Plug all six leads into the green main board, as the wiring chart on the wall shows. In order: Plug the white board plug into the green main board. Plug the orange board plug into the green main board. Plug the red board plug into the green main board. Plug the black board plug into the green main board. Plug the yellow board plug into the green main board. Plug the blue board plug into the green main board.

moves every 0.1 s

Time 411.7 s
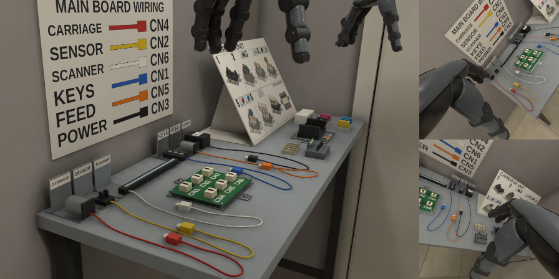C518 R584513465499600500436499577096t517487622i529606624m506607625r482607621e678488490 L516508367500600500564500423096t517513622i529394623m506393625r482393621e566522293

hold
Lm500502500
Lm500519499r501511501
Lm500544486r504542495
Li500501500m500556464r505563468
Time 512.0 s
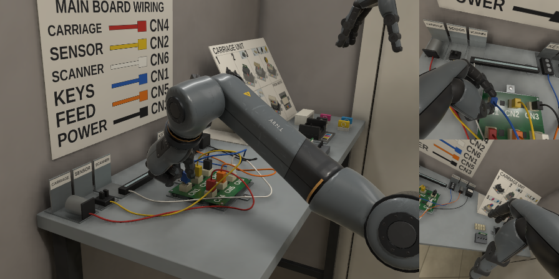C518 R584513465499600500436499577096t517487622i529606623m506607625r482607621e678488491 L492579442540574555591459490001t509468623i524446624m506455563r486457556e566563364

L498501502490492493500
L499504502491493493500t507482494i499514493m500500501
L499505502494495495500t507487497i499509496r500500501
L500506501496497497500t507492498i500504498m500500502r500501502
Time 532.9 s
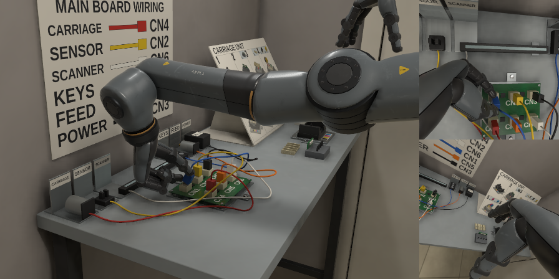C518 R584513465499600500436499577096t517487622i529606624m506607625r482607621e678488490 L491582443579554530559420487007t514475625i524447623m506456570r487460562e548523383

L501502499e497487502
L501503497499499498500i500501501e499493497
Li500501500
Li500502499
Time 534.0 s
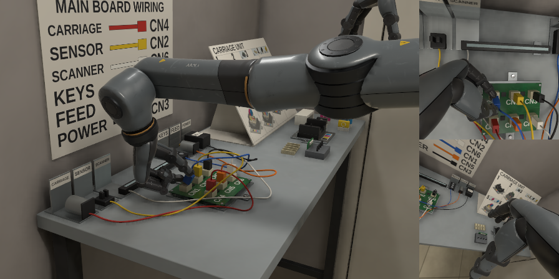C518 R584513465499600500436499577096t517487622i529606623m506607625r482607621e678488490 L491581443579553531558419489006t513474625i524447624m506456570r487460562e547519383

L500500500500500500500e502497506
L501500499 B501500500
L502501498 B502500500
L502501498i500502499 B503500500
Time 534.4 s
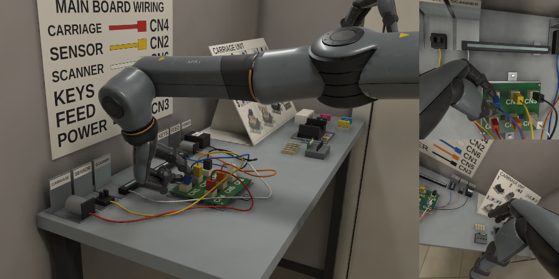C518 R584513466499600500436499577096t517487622i529606623m506607625r482607621e677488491 L491581443579553531558419489005t514472625i524446624m506456570r487460562e549516388

L502502498 B503500500
hold
L501501499i500503498
L501501499i500503498 B501500500
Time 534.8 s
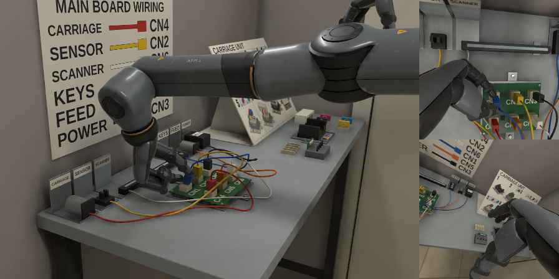C518 R583513466499600500436499577096t517487622i529606623m506607625r482607621e677488491 L491581443579553531558419489005t514473625i524446624m506456570r487460562e549515391

L501501499i500504498
L501501499 B502500500
L501501499
L501501498 B502500500
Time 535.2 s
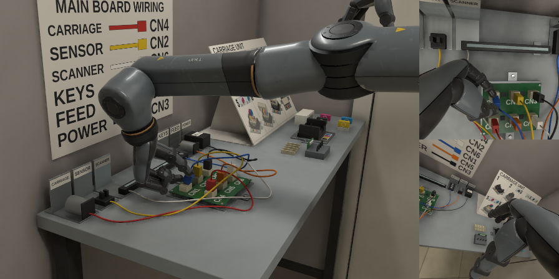C518 R583513467499600500436499577096t517487622i529606624m506607625r482607621e677488492 L491581443579553531558419489006t514473625i524446623m506456570r487460562e550515393

hold
L501501499 B502500500
hold
hold
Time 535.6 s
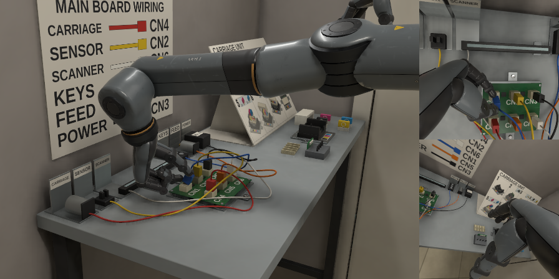C518 R582513467499600500436499577096t517487622i529606623m506607625r482607621e676488492 L491581443579553531558419489006t514474625i524446623m506456570r487460562e550514395

hold
L500500500
hold
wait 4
Le496495497
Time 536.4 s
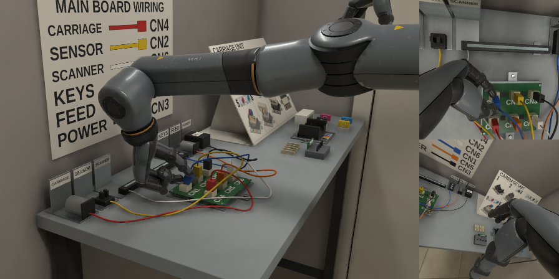C518 R582513467499600500436499577096t517487622i529606623m506607625r482607621e676488492 L491581443579553531558419489006t514473625i524446623m506456570r487460562e550514395

hold
hold
Le498496498
hold
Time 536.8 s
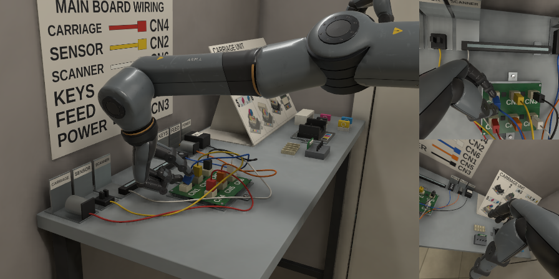C518 R582513467499600500436499577096t517487622i529606623m506607625r482607621e676488492 L491581443579553531558419489006t514473625i524446623m506456570r487460562e549512394

hold
L500501500499500499500
L498501500
L493497499500498499500
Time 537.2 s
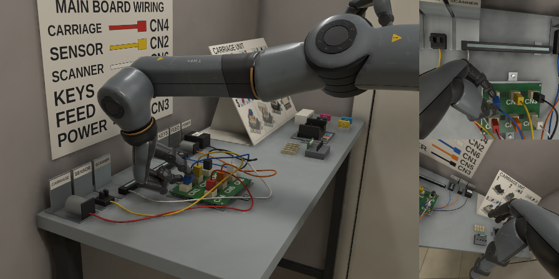C518 R582513467499600500436499577096t517487622i529606624m506607625r482607621e676488492 L491581443580552531557419490006t514473625i524446623m506456570r487460562e548514392

L497500500499499498500
L504503501499501497500e491517480
L507504500499501497500i500499501e493504487
L504502498499500498500e495498493
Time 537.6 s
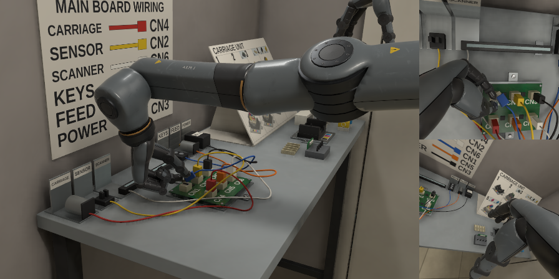C518 R582513467499600500436499577096t517487622i529606623m506607625r482607621e676488492 L491582443581550530555417491000t516467624i524449622m506456570r487460562e545520385

Le497499497
hold
hold
hold
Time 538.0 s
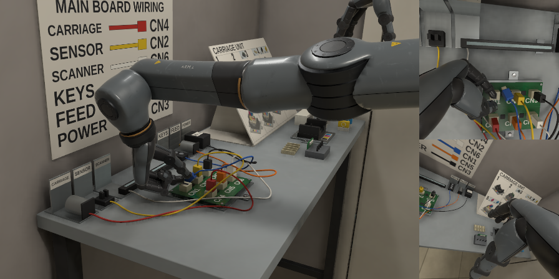C518 R582513467499600500436499577096t517487622i529606623m506607625r482607621e676488492 L491582442582550530554416492000t516467624i524447623m506456570r487460562e545520384

hold
L500494499t501499500i500494502m500500505r500500504e494504484
L501489498500500501500t501504500i501489502e488507466
L501487496500500505500i501490501
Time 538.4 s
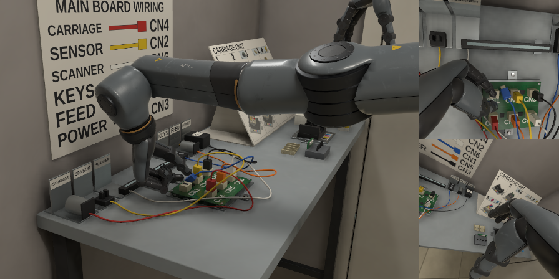C518 R582513467499600500436499577096t517487622i529606624m506607625r482607621e676488492 L491580442581550530554416492000t516467624i524444625m506456573r487460564e542521377

L502488497501499510500
L503489499501498516500
L505489500501498520500
L506490501502498523500
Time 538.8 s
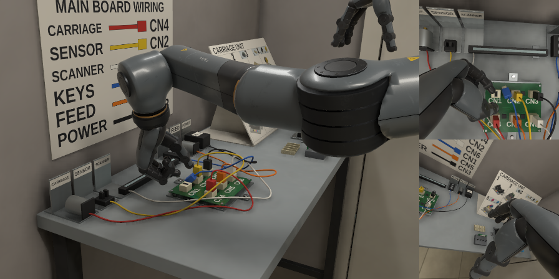C518 R582513467499600500436499577096t517487622i529606623m506607625r482607621e676488492 L492575441567567532572431493008t516471624i525436625m506456575r487460566e539523355

L508490501503498527500
L510492502502498529500
L511496504502498529500
L511500506503498530500
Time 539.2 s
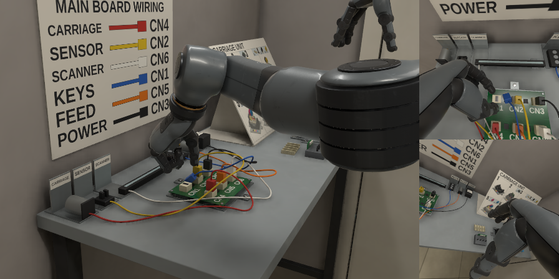C518 R582513467499600500436499577096t517487622i529606623m506607625r482607621e676488492 L493573442533587537594467494008t516471624i525436625m506456575r487460566e539520338

L510504506503498530500
L510506506502498530500
L509508505502498529500
L508510505502498528500
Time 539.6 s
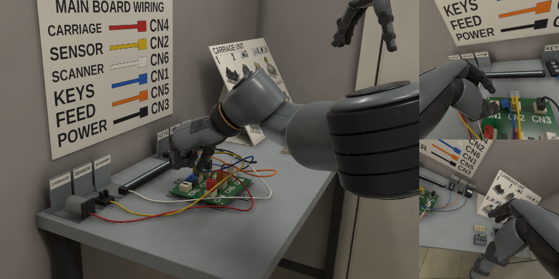C518 R582513467499600500436499577096t517487622i529606623m506607625r482607621e676488492 L496574444497591540600505496008t516471624i525436625m506456575r487460566e542526334

L506510505502498526500
L504510504502498520500
L503510503501499511500
L501508502
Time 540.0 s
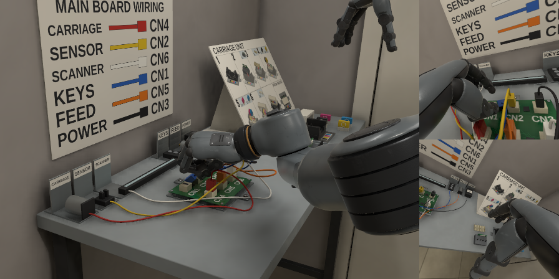C518 R582513467499600500436499577096t517487622i529606623m506607625r482607621e676488492 L497579445466584543593538499008t516471624i525436625m506456575r487460566e544534335

hold
hold
hold
L499503502
